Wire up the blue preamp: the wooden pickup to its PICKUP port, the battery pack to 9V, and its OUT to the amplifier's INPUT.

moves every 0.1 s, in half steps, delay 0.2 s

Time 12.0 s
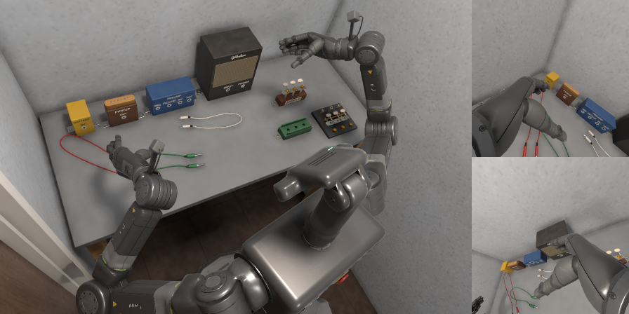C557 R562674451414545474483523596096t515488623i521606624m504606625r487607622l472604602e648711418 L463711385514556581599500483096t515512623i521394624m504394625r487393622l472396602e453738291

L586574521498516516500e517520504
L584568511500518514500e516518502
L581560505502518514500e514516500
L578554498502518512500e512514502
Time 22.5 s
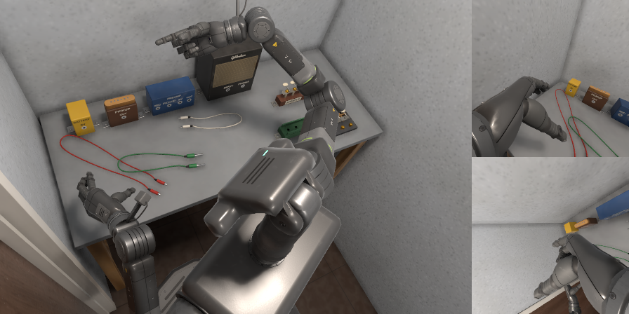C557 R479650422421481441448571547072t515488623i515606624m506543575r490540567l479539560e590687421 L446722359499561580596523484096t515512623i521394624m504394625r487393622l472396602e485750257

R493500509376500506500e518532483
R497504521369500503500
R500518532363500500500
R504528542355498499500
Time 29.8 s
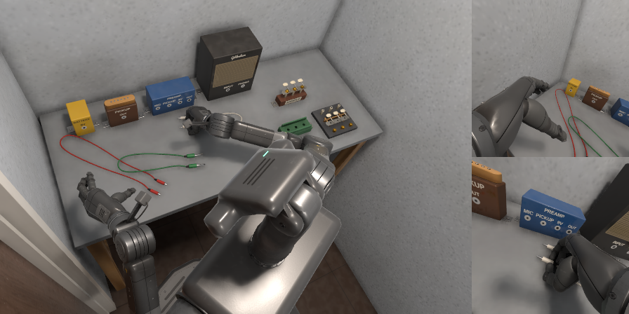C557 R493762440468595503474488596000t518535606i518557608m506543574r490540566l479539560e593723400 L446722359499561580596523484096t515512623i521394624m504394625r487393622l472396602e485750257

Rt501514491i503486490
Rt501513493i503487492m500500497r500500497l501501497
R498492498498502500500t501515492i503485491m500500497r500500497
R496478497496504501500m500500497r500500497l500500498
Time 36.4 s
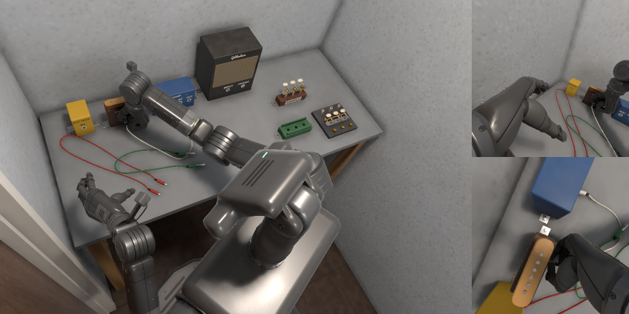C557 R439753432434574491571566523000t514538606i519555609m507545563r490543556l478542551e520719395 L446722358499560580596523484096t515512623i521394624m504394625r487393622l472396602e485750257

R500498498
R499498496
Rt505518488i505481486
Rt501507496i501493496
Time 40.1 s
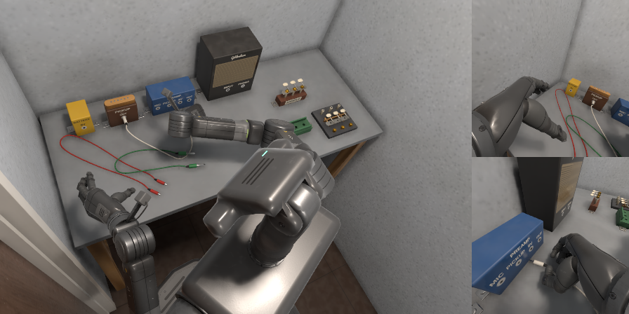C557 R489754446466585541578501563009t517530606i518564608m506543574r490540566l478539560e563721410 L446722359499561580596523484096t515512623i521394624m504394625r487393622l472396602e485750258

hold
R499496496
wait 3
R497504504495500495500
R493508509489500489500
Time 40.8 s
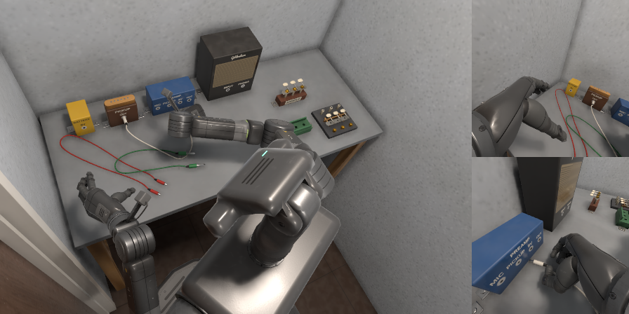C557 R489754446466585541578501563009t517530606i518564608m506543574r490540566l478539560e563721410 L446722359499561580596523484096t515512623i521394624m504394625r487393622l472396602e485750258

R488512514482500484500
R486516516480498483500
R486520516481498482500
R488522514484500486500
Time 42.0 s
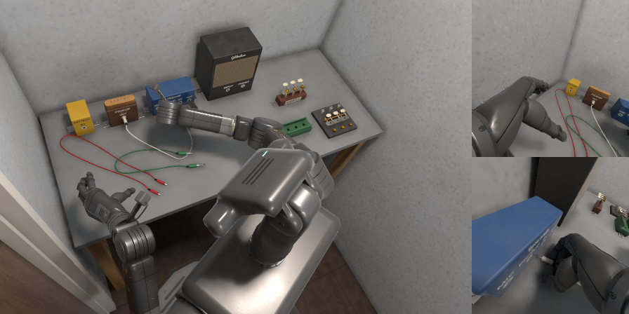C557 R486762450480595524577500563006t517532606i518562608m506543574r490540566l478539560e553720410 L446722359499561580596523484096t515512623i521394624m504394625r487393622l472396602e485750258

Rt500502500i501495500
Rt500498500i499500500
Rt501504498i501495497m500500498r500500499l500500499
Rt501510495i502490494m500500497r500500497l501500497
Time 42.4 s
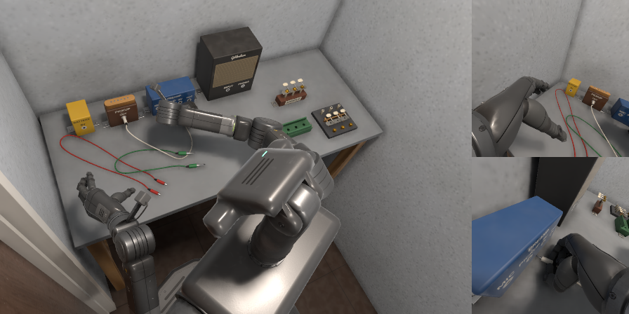C557 R486762450480595524577500563000t518534606i519556608m506543574r490540566l478539560e553720410 L446722359499561580596523484096t515512623i521394624m504394625r487393622l472396602e485750258

Rt502515492i503487492m500500497
R499498496m500500497r500500497l501501497
R503490490498500502500t502515492i503486492m500500497r500500497
R508480481497502506500t501513494i502488493m500500497l500500498e517494506
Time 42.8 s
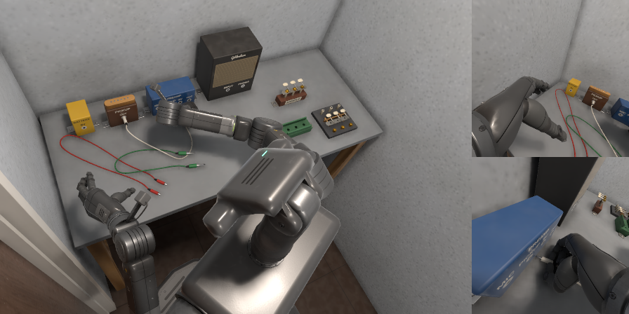C557 R486763450480595524577500563000t518536605i519555607m507543572r490540564l479539557e553720410 L446722359499561580596523484096t515512623i521394624m504394625r487393622l472396602e485750258

R511472478490504517500t501508497i502491496m500500497r500500497l500500498
R511472474484508528500t500506497i501494496m500500497l500500498
R504476473475512538500m500500497r500501497l500501498
R497478474469516542500i500494496m500500497l500501498
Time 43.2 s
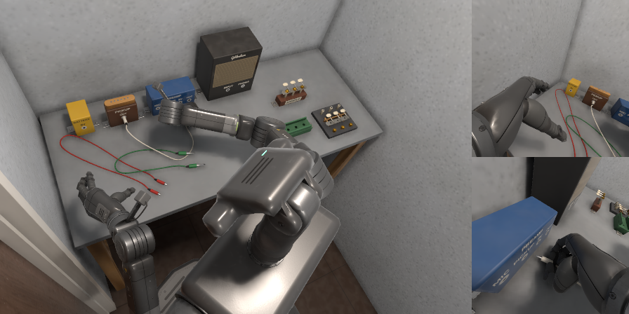C557 R487760447476595522578506562000t518536606i520555608m507543568r490540560l479540554e556719410 L446722359499561580596523484096t515512623i521394624m504394625r487393622l472396602e485750257

R483480476469520538500r500501498l500501498
R471480482470522530500
R463486497474518520500m500501499r500501499l500501499
R465492513481512513500
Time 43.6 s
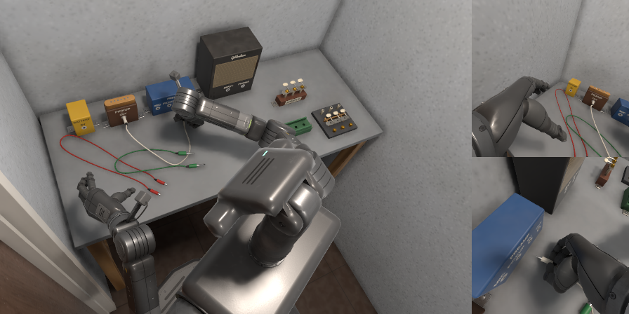C557 R486755442452587508578538550000t518536606i519555608m507544564r490541557l478541552e563722409 L446722359499561580596523484096t515512623i521394624m504394625r487393622l472396602e485750257

R476498515491506507500
R489498511t501506497m500501499r499501499
R497498504
hold
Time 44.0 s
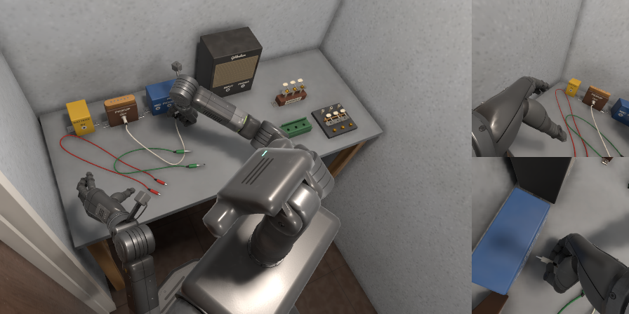C557 R480753443443582501577552536000t517536606i519555608m507544563r490542556l478542551e557723408 L446722359499561580596523484096t515512623i521394624m504394625r487393622l472396602e485750257

hold
hold
R498498500
R497498504502500502500e505494505
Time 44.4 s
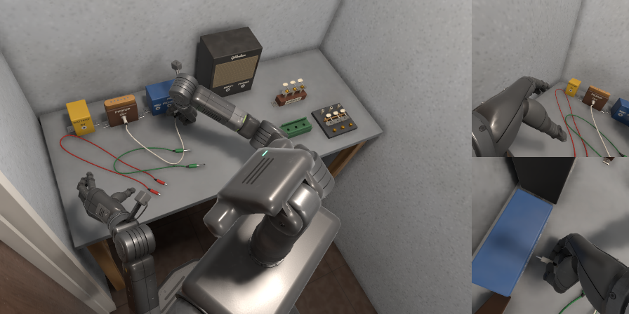C557 R479754444443582501577553536000t518536606i519555608m507545562r490542556l478542551e557723408 L446722359499561580596523484096t515512623i521394624m504394625r487393622l472396602e485750257

R495498507503500504500
R495496509
R495494507
R497496506
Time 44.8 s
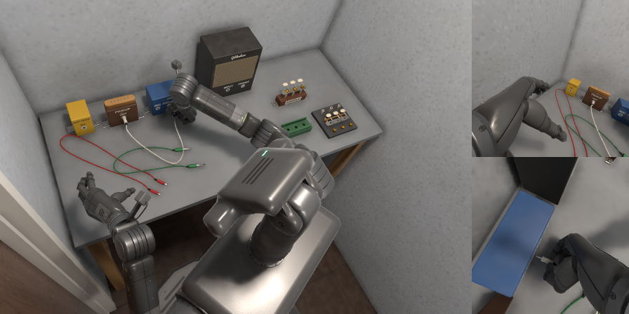C557 R479754445442582502576553536000t518536606i519555608m507545562r490542556l478542551e557722409 L446722359499561580596523484096t515512623i521394624m504394625r487393622l472396602e485750257

R501502504
R498504500
R496502499
R494498497
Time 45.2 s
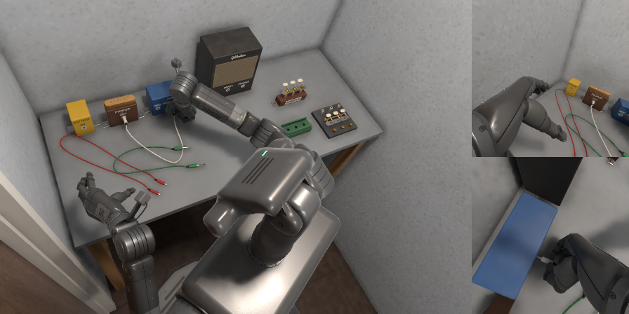C557 R478754446442581502576553536000t518536606i519555608m507545562r490542556l478542551e556721409 L446722359499561580596523484096t515512623i521394624m504394625r487393622l472396602e485750257

R496494499
R498494500
R498496502
hold
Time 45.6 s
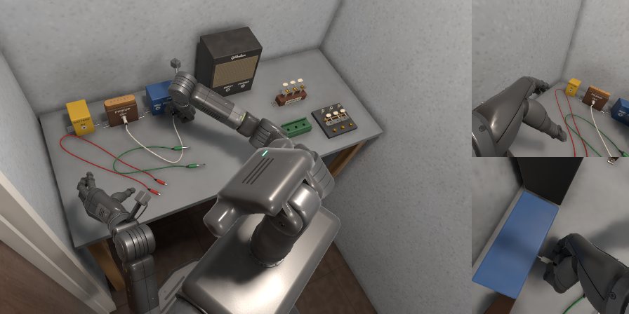C557 R478754446442581502576553536000t518536606i519555608m507545562r490542556l478542551e556721409 L446722359499561580596523484096t515512623i521394624m504394625r487393622l472396602e485750257

R498498502
Rt501508496i501492496r500501500
Rt502509495i502491494
Rt502511494i502489493
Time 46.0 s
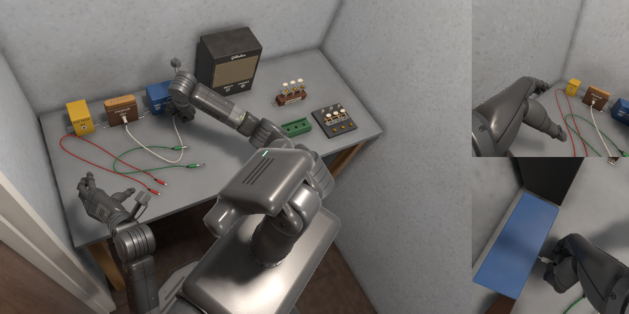C557 R478754447442581502576553536000t517536606i519555608m507545562r490542556l478542551e556721409 L446722359499561580596523484096t515512623i521394624m504394625r487393622l472396602e485750257

R498498502t503517490i503483489m500500501
R495494507500502500500t503523485i502478483
R493492509498506498500i503478482
R491494511496506499500t505524484i505477482
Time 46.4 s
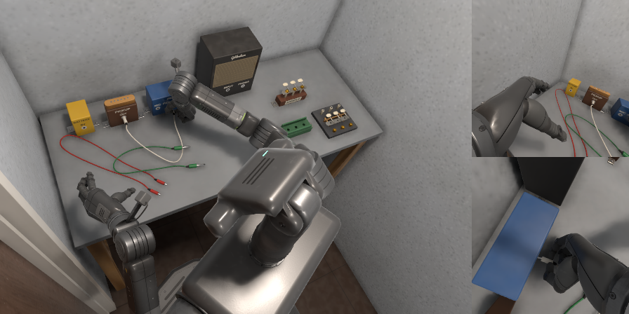C557 R478754447442581502576553536000t517536605i520555608m507545563r490543556l478542551e556721409 L446722359499561580596523484096t515512623i521394624m504394625r487393622l472396602e485750257

R492496513496506501500m500500499
R494496513
R492496515498504500500
R492496517498504500500
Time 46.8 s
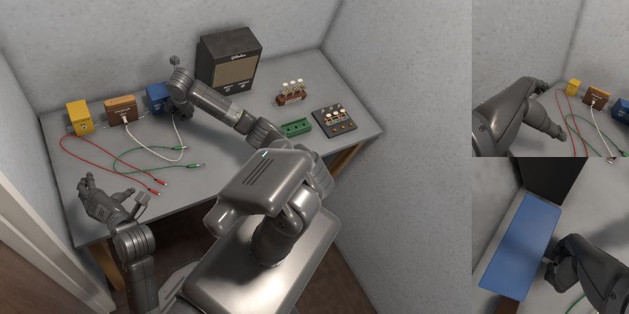C557 R476753448443582502578554532000t516537606i519555608m507545563r490543556l478542551e553721409 L446722359499561580596523484096t515512623i521394624m504394625r487393622l472396602e485750257

R492496517
R493496511500502500500
hold
hold
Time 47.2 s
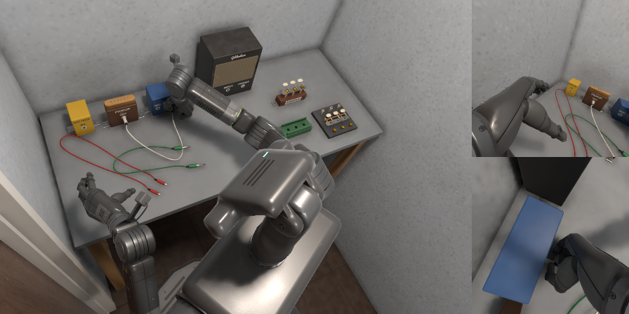C557 R476753450443582502579554530000t516537606i519555608m507545562r490543556l478542551e552720409 L446722358499560580596523484096t515512623i521394624m504394625r487393622l472396602e485750257

R496498503
R499498496
hold
R499498496t504519488i504482487
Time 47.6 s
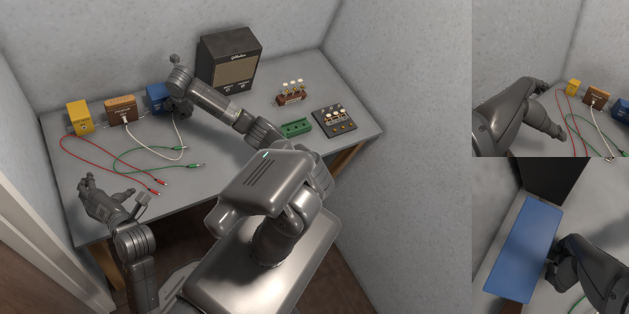C557 R476753449443582502579554530000t516537606i519555608m507545562r490543556l478542551e551720409 L446722359499561580596523484096t515512623i521394624m504394625r487393622l472396602e485750257

Rt501507496i501493496
Rt499500500i500501500
Rt500499500
Rt500498500i500502500
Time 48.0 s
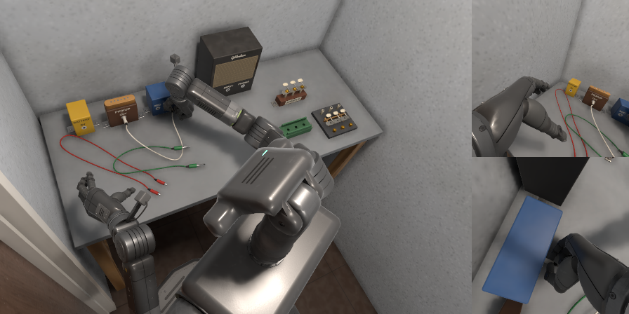C557 R476753449443582502579554530000t516537606i519555609m507545562r490543556l478542551e552720409 L446722359499561580596523484096t515512623i521394624m504394625r487393622l472396602e485750257

Rt500497500
Rt500494500i499506499m500499502r500499501l500499501
Rt501493500i499509499m500499506r500500503l500500503
Rt501497500i499506499r500499504l500499503
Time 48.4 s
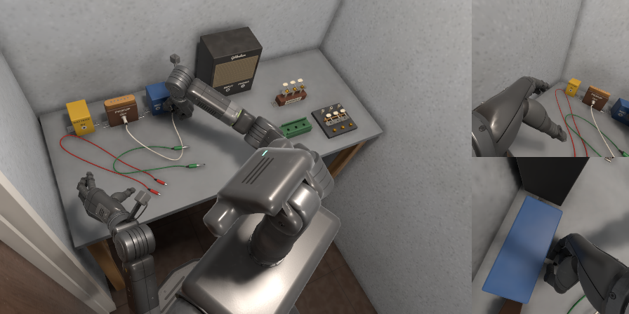C557 R476753449443582502579554530003t516534606i518558609m507545562r490543556l478542551e552720409 L446722359499561580596523484096t515512623i521394624m504394625r487393622l472396602e485750257

Ri500502500m500500506r500499503l501498505
R502496498t501501500i500499500m500500506r500497504l501499503
R511482490502502502500r500498504l500500503
R524464481504502501500m500500503r500498503l500500502
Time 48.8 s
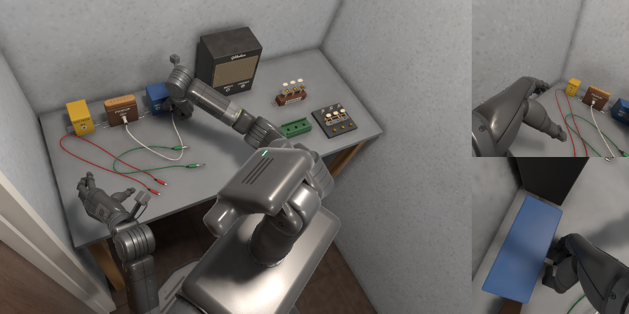C557 R476753449443582502579554530010t517530606i518565608m507544570r490542560l478540556e552720409 L446722359499561580596523484096t515512623i521394624m504394625r487393622l472396602e485750257

R531450464513502504500r500500502
R532446451521496507500r500500502l501500501
R517460449521476509500l501500501
R504476457519454510500r500501501e559492506
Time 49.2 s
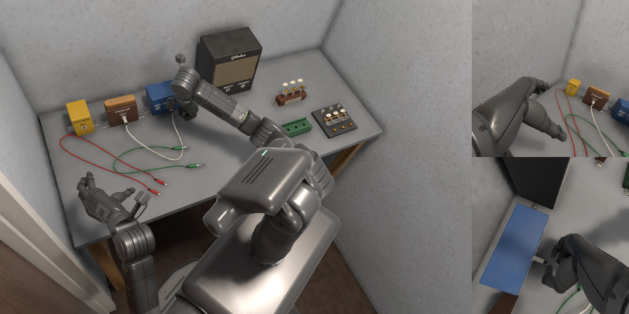C557 R481746445441580508578554532009t518530606i518564608m507544574r490540564l478540558e556721409 L446722359499561580596523484096t515512623i521394624m504394625r487393622l472396602e485750257

R494492467515440508500r500501501l500499501
R492496469513436506500
R490498473511436507500
R491498475509438509500
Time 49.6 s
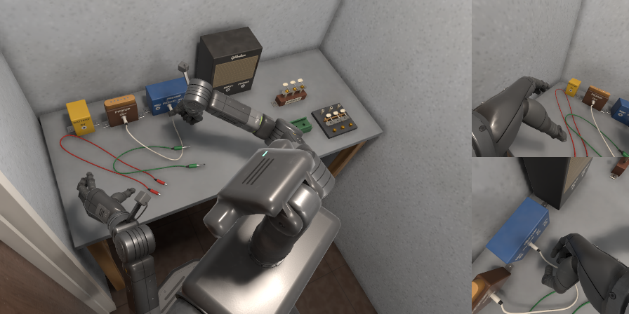C557 R482742436435576498559553561009t518530606i518564608m507544574r490540566l479539559e568721410 L446722359499561580596523484096t515512623i521394624m504394625r487393622l472396602e485750257

R489500475508438511500
R489502475505438509500
R487502478505436509500
R487502480505436509500
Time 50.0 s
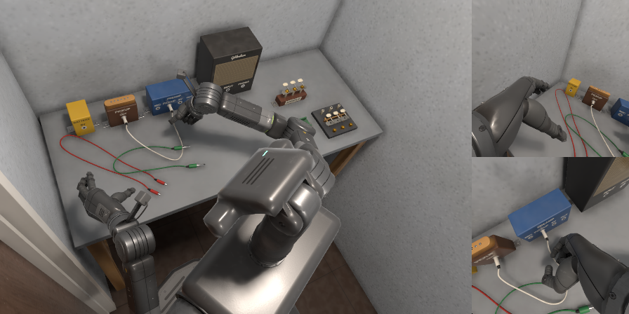C557 R480742430436573474524551583009t518530606i518564608m507544574r490540566l478539560e578718410 L446722359499561580596523484096t515512623i521394624m504394625r487393622l472396602e485750257

R487502478505436509500e519480508
R487502476505438509500
R486502474505436509500
R486506472505436509500
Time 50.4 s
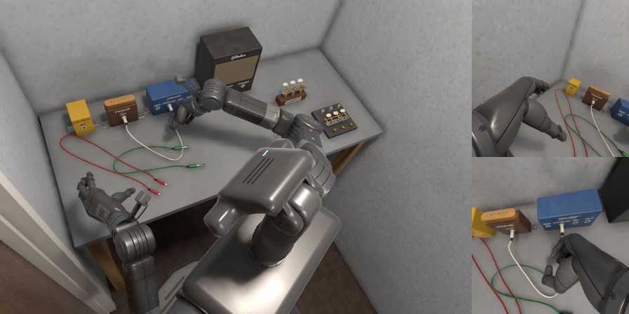C557 R478743425449570451483548586009t518530606i518564608m507544574r490540566l478539560e582715411 L446722359499561580596523484096t515512623i521394624m504394625r487393622l472396602e485750257

R486506472505436509500
R486504472507438509500
R488504471507438509500
R488506467507436509500
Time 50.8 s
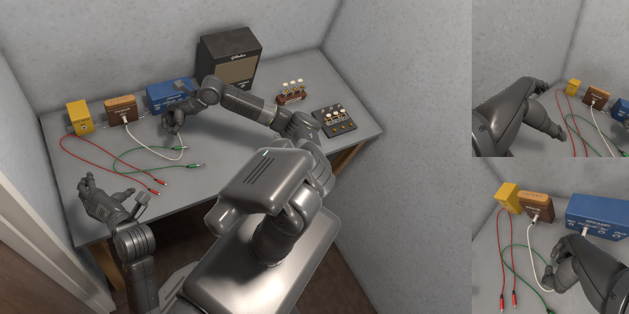C557 R476744419470570435445543572009t518530606i518564608m507544574r490540566l478539560e580713413 L446722359499561580596523484096t515512623i521394624m504394625r487393622l472396602e485750257

R488506467508436511500
R485506466508438511500
R487506465508438513500
R487508465506438513500
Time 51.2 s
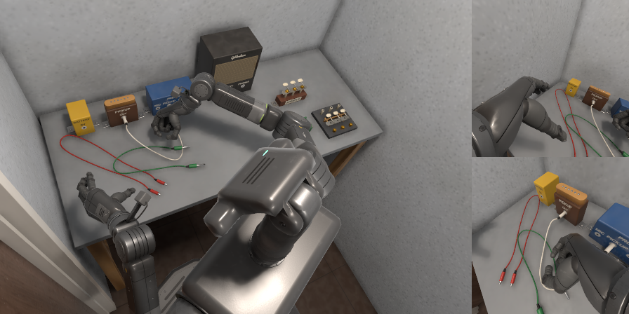C557 R475745413495572431417535543009t518530606i518564608m507544574r490540566l478539560e573715413 L446722359499561580596523484096t515512623i521394624m504394625r487393622l472396602e485750257

R487508463506438515500
R487508463504438516500
R489508461504438518500
R489508461502438518500
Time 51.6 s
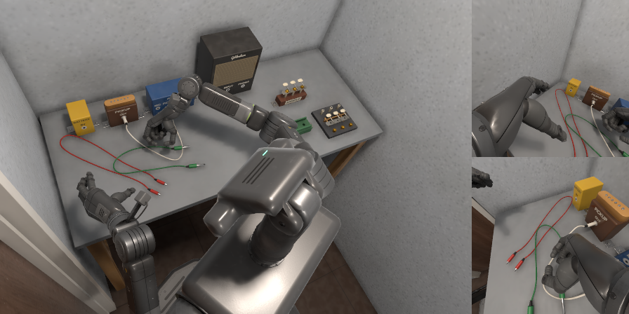C557 R473747406516575436403525505009t518530606i518564608m507544574r490540566l478539560e563716413 L446722359499561580596523484096t515512623i521394624m504394625r487393622l472396602e485750257

R489508461500438518500
R489508461498438518500
R489508459498440518500
R488508457496440519500
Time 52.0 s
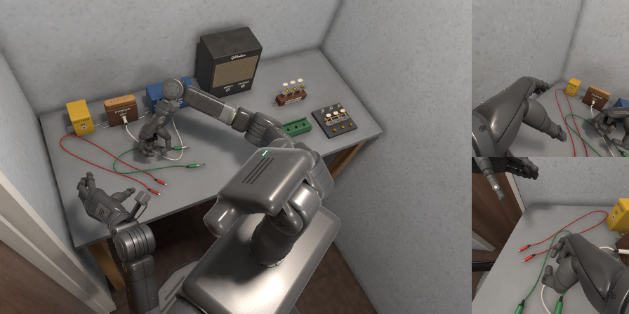C557 R472750399533579447408513463009t518530606i518564608m507544574r490540566l478539560e551717411 L446722359499561580596523484096t515512623i521394624m504394625r487393622l472396602e485750257

R490508457495440521500
R490510457492440519500
R493508461490444517500
R491508463490450515500e450488487
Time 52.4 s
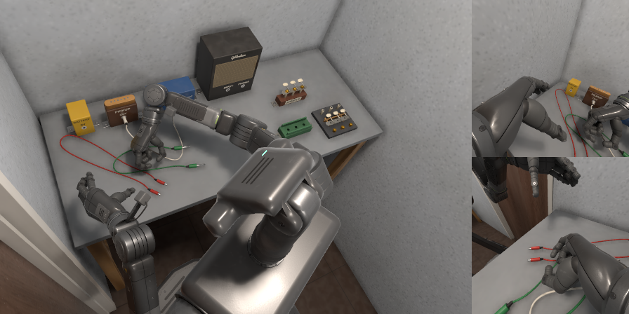C557 R470752391541582460430500429009t518530606i518564608m507544574r490540566l478539560e539717408 L446722359499561580596523484096t515512623i521394624m504394625r487393622l472396602e485750257

R494506471492462513500e465484495
R495504478493472509500e473486496
R498500486495482505500e481490496
R501500492498490502500e490494499
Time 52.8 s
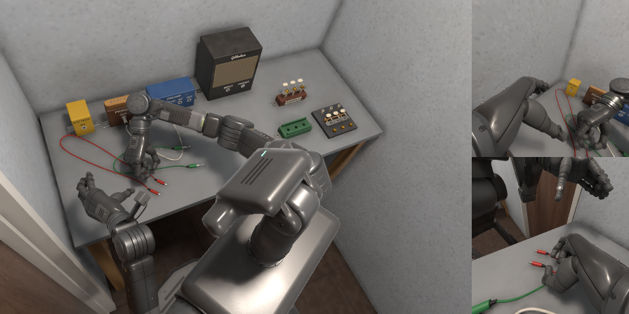C557 R468754385544584469457489411009t518530606i518564608m507544574r490540566l478539560e529715405 L446722359499561580596523484096t515512623i521394624m504394625r487393622l472396602e485750257

R499498496e498496502
Re500498502
hold
hold
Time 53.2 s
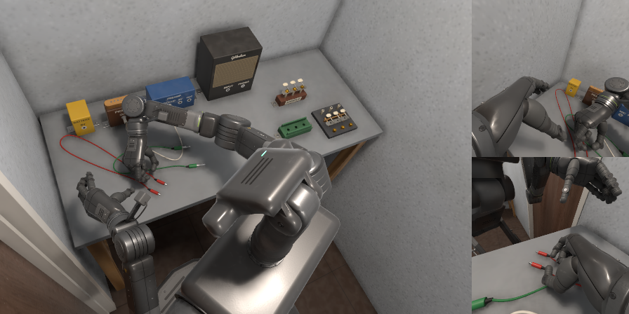C557 R468754384544585470463487408009t518530606i518564608m507544574r490540566l478539560e527714405 L446722359499561580596523484096t515512623i521394624m504394625r487393622l472396602e485750257

hold
hold
hold
R504500499
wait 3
R507500495503502508500
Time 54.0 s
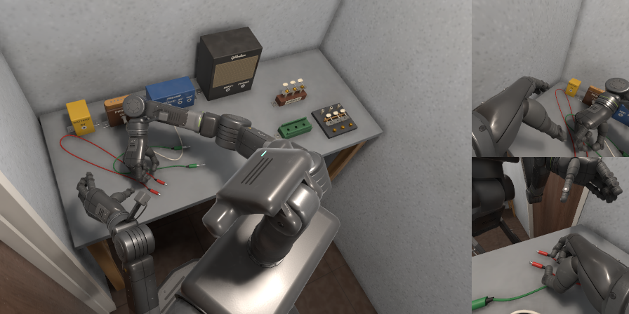C557 R469754384544585470462488408009t518530606i518564608m507544574r490540566l478539560e527714405 L446722359499561580596523484096t515512623i521394624m504394625r487393622l472396602e485750257

R513506494506504515500
R522510495509506521500
R524514495509508523500
R525516493509508523500
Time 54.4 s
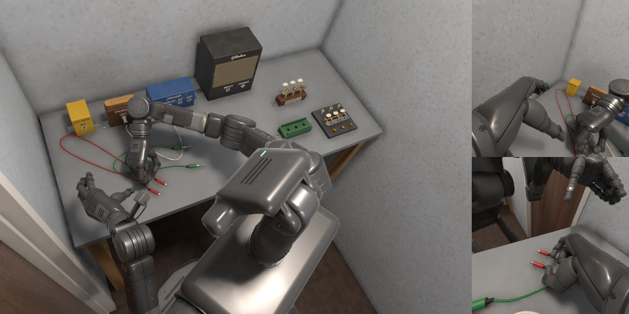C557 R470755384538588472462488408009t518530606i518564608m507544574r490540566l478539560e531715406 L445722359499561580596523484096t515512623i521394624m504394625r487393622l472396602e485750257

R521518493509506519500
R513518494
R505518495
R500514498
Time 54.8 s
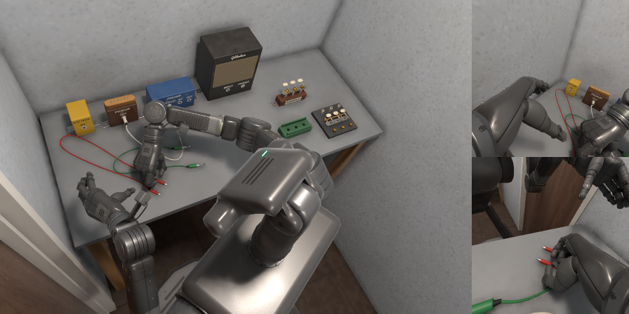C557 R474759383524594476459488409009t518530606i518564608m507544574r490540566l478539560e544719408 L446722359499561580596523484096t515512623i521394624m504394625r487393622l472396602e485750257

R500510498500500500500t500502500i500497500
Rt500505500i501495500
Ri501495500
Ri501495500
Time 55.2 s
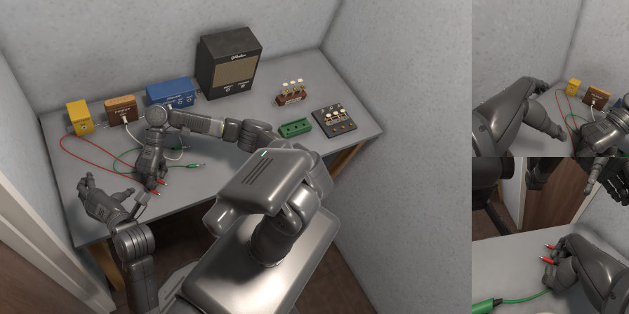C557 R474762383524594476459488410007t518531606i518563608m507544574r490540566l478539560e545720408 L446722359499561580596523484096t515512623i521394624m504394625r487393622l472396602e485750257

Ri500495500
Rt499501501i500495500
Rt500502501i499500500
Rt500501499i501497498
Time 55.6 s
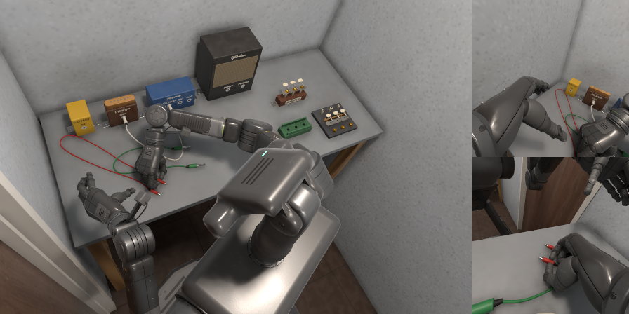C557 R474762382524594476459488410000t518535606i518557608m507544574r490540566l478539560e545720408 L446722359499561580596523484096t515512623i521394624m504394625r487393622l472396602e485750257

Rt501507495i502491494m500500498r500500497l501500498
Rt501512492i503486491m500500497
R498498500i502488492m500500497r500500497l501501497
R496486501502504500500t500507496i501492495m500500497r500500497
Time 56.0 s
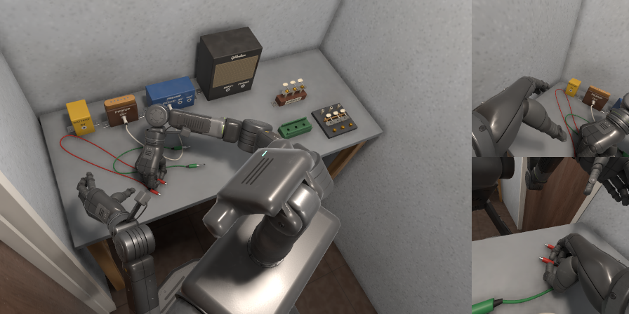C557 R474762382524594476459488410000t518536605i519556607m507544573r490540565l479539558e545721408 L446722359499561580596523484096t515512623i521394624m504394625r487393622l472396602e485750257

R494472501504510497500t500505498i500494497m500500497r500500497l501500498
R488464504507522495500m500500497r500500497l500500498
R482466504511532490500m500500497r500500497l500500498
R477468507514544486500m500500497l500500498
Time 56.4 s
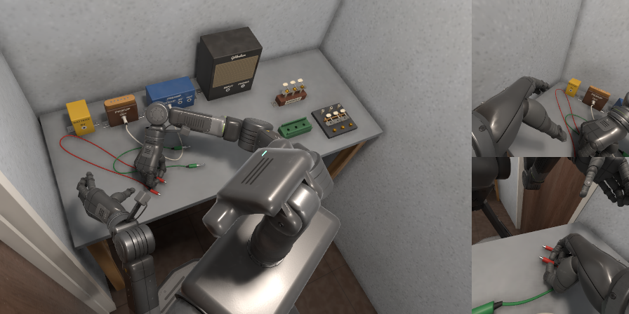C557 R474759383524594477455490411000t518536605i519555607m507544569r490540561l479540555e545720408 L446722359499561580596523484096t515512623i521394624m504394625r487393622l472396602e485750257

R471470508516552482500m500500497r500501497l500501498
R469474510515558480500
R469480508513558478500m500501498l500501498
R471484508509558477500
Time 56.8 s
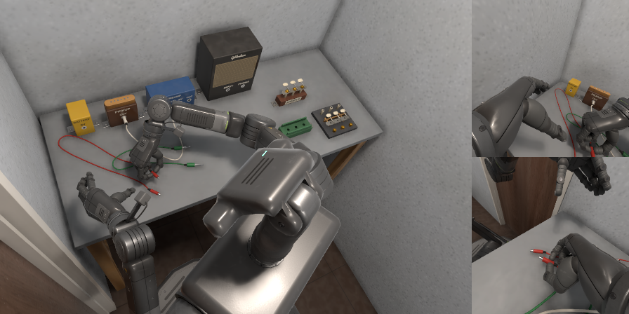C557 R469753385527594478429504429000t518536606i519555608m507544565r490541558l479540553e547718410 L446722359499561580596523484096t515512623i521394624m504394625r487393622l472396602e485750257

R471484508507556477500r500501499l500501499
R471484510505558475500
R471486508503558473500
R471488508501558474500m500500499r499501499
